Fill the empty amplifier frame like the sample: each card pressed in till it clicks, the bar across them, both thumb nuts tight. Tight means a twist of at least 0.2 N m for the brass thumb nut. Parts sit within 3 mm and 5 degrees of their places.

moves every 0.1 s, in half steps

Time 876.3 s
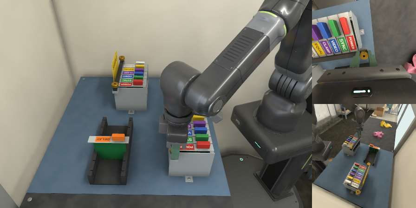C540 R514628352500600500489500401024e580513383

R500500502500604500500
R500500502500612500500
R500498502500612498500
R501498504500612498500
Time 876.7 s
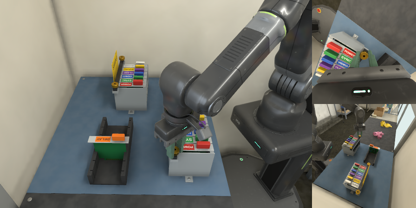C540 R514628351500600500422500438024e580513383

R503498504500614500500
R503498504500614500500
R503498504500612498500
R503498505500612498500
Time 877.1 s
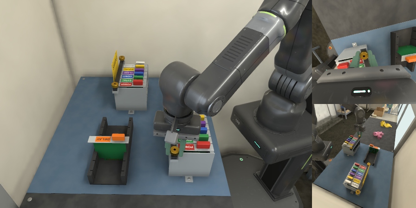C540 R514628351500600499403500526024e580513383

R503498505500614498500
R505498505500614498500
R505498505500614498500
R505498503500612498500
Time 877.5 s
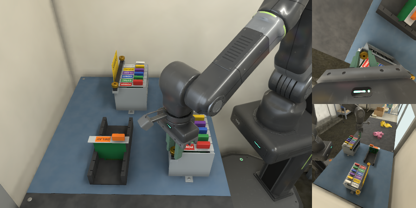C540 R513628351499600499455500589024e580513383

R507498503500612498500
R507498503500614498500
R507498503499614496500
R507498503499612496500
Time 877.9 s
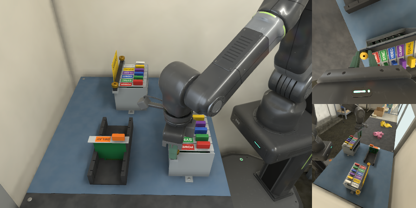C540 R513628352500600500535500593024e580513383

R506498501498612498500
R506498501500614500500
R506498501500614498500
R506498499498612498500
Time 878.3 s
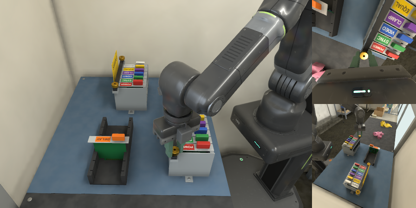C540 R514628352500600500593500537024e580513383

R504498499498612498500
R504498499500614498500
R504498499500610500500
R504498499500594500500
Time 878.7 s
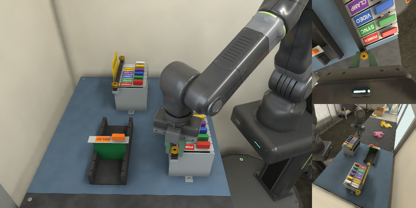C540 R514628352500600500591500458024e580513383

R504498499500574500510
R502498500500542500505
hold
hold
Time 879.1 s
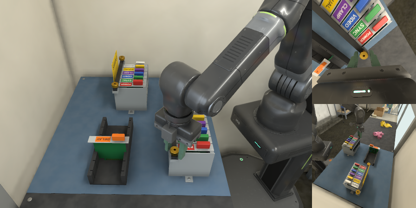C540 R514628352500600500577500436034e580513383

hold
R502498502
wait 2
R502498502498474500500
R502498502498446500500
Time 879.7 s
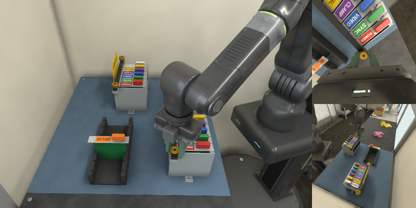C540 R514628352500600500581500442029e580513383

R500498502500422500500
R500500502500404500500
R502500500500396500500
R502498502500394502500
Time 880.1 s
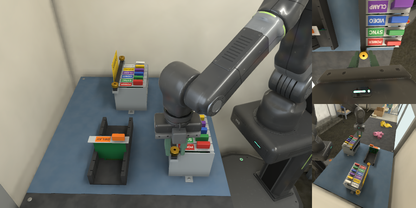C540 R514628352500600499600500504029e580513383

R502498502500394502500
R502498502500396500500
R500498502500396500500
R500498502500394500500
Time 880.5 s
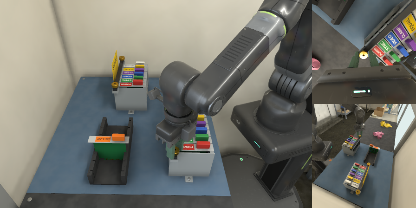C540 R514628352500600500560500580029e580513383

R502498502500394500500
R502500500500394500500
R500500500500394500500
R500498502500396500500
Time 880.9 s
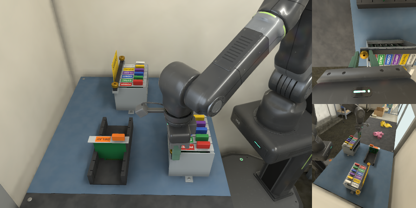C540 R514628352500600500496500600029e580513383

R502498502500396500500
R502498502498394502500
R502500502498394502500
R502498502500394500500
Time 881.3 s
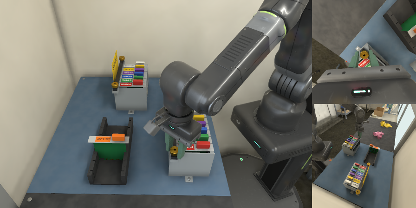C540 R514628352500600499420500560029e580513383

R500498502500394500500
R500498502500396502500
R502498502500396502500
R502498502500394500500
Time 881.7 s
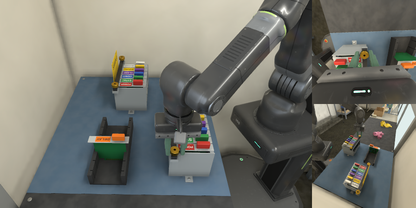C540 R514628352500600500401500487029e580513383

R500500502500394500500
R500500502500394502500
R502498500500396502500
R502498502500396500500
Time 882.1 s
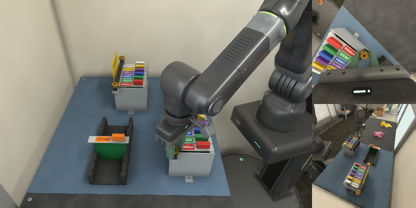C540 R514628352500600500439500421029e580513383

R502498502500394500500
R502498502500398500500
R502498502500418500500
R500500502498444500500
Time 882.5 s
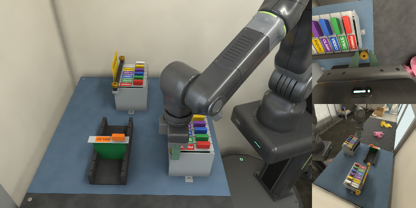C540 R514628352500600500501500400029e580513383

R500500502498470500500
hold
hold
R502498500500502500490
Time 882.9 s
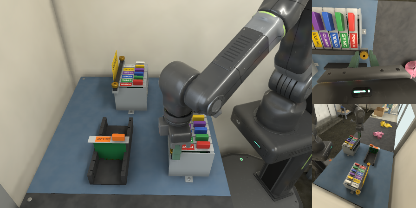C540 R514628352500600499509499400029e580513383

hold
R502500502
hold
hold
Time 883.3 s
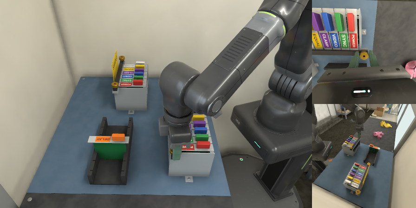C540 R514628352500600499509499400029e580513383

hold
hold
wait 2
R500498502500500502493
R500498502500500502504
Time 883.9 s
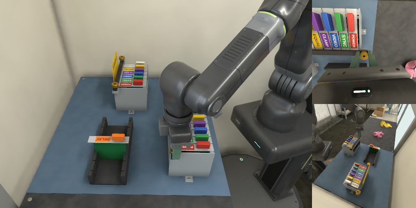C540 R514629352500600499509499400024e580513383

hold
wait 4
R500498502500526500500
R500498502500558500500
R500498502500586500500
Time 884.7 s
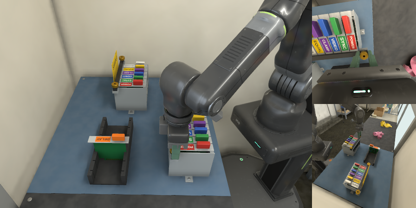C540 R514629352500600499489499401024e580513383

R500498502500602500500
R500498502500610498500
R501498504500614498500
R501498504500614500500
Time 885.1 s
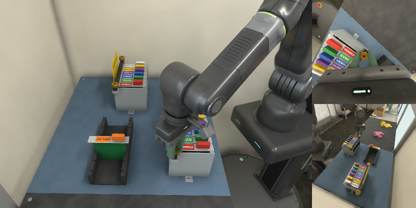C540 R514629351500600499421500438024e580513383

R503498504502612500500
R503498504500612500500
R503498504500614498500
R503498505500614498500
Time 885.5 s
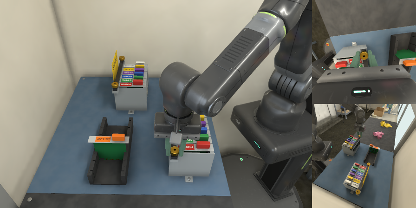C540 R514629351500600499401500516024e580513383

R503498505500612498500
R505498505500612498500
R505498505500614498500
R505498503500614498500
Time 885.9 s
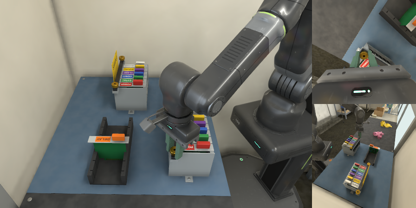C540 R514629352499600499446500584024e580513383

R505498503500612498500
R502498502500612498504
R502498502500612498500
R502498502500612498500
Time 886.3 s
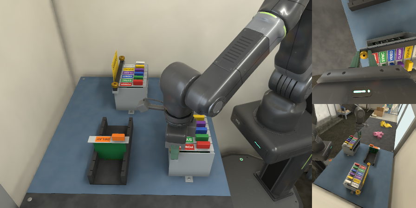C540 R514629352499600500516500599023e580513383

R502498502500612498500
R502498502500612498500
R502498502500612500500
R503498504500614500500
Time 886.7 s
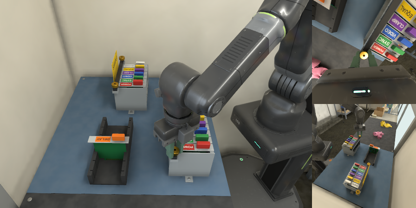C540 R514629351500600500589500546023e580513383

R503498504500614500500
R503498504500612500500
R505498503498608500500
R505498503498594500500
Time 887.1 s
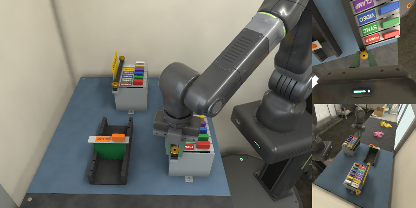C540 R514629351500600500597500476023e580513383

R505498503500572498510
R505496503500542498507
hold
hold
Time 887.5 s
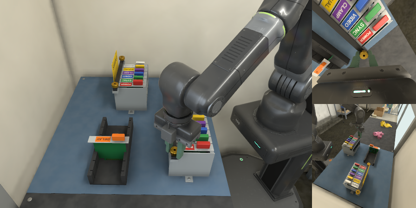C540 R514629352500600500577500436030e580513383

R502498502
hold
hold
hold
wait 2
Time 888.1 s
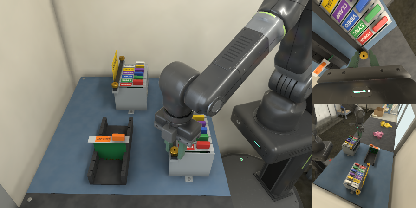C540 R514629352500600499577499436030e580513383

R500498502500474500500
R500498502500444502500
R502498502500420502500
R502498500500404500500
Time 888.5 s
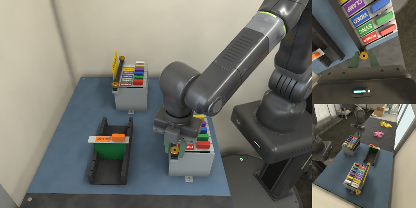C540 R514628352500600500595500467030e580513383

R502498500500398500500
R502500502500396500500
R502500502500394500500
R500498502500394500500
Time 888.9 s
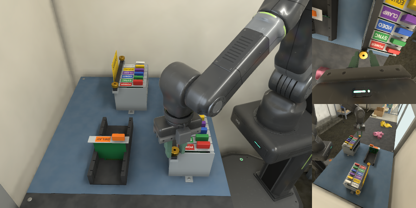C540 R514629352500600500590500543030e580513383

R500498502500394500500
R502498502498394500500
R502498502498396500500
R500498502500396502500
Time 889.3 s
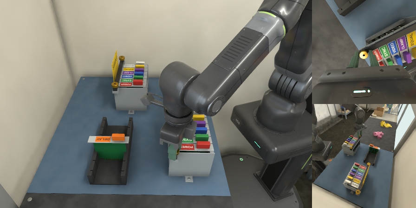C540 R514628352500600499534501594030e580513383

R500498502500394502500
R502500502500394500500
R502500502500394500500
R502498502500394500500
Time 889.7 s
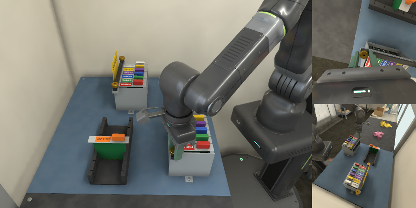C540 R514629352500600499458501591030e580513383

R502498502500396502500
R500498502500396502500
R502498500500394500500
R502498500500394500500
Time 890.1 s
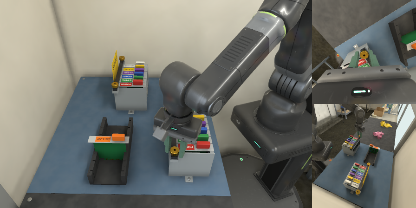C540 R514628352500600500410500544030e580513383

R502500502500394500500
R500500502500396502500
R500498502500396502500
R502498502500394500500
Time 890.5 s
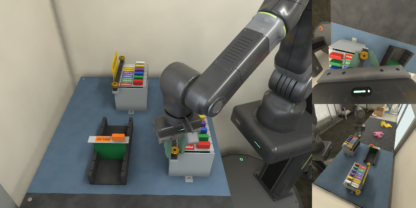C540 R514629352500600500409500459030e580513383

R502498502500394500500
R500498502500394500500
R502498502500394500500
R502500502498400500500
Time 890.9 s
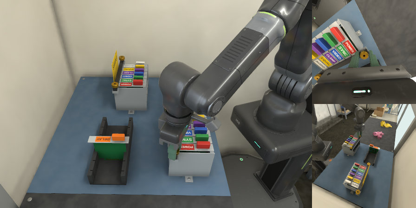C540 R514628352500600500456500410030e580513383

R502500502498420500500
R500498502500444502500
R500498502500470502500
R502498502500490500500
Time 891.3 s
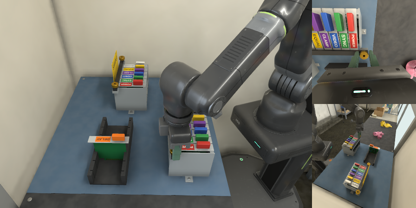C540 R514629352500600500509500400030e580513383

hold
R502498500500500500489
R500500500
hold
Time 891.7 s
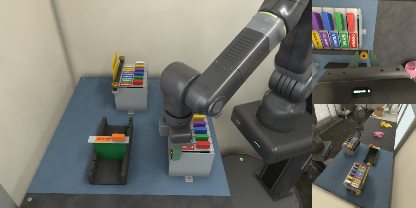C540 R514629352500600500510500400030e580513383

hold
R502500502
hold
R502500502500500500495
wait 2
R502500502500528500500
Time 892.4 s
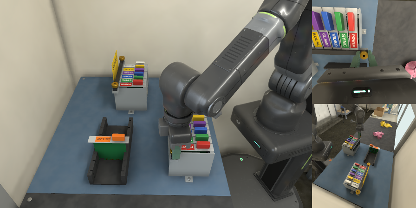C540 R514629352500600500507500400023e580513383

R502500502500558500500
R502500502500586500500
R502500502500602500500
R502500502500610500500
